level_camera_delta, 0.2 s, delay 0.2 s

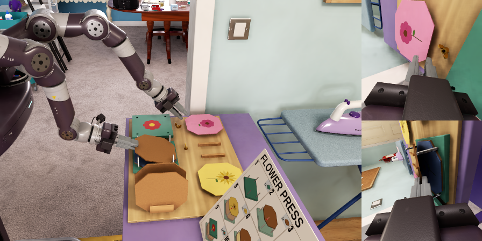R -139 669 876, 93 36 12, -36 93 -5, 4. L 32 688 1123, 68 72 9, -72 69 -9, 17. Base. Camera 739, 2 54 84, 100 -4 0

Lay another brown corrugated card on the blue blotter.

R496520500500500501516 L500500500 B500500500
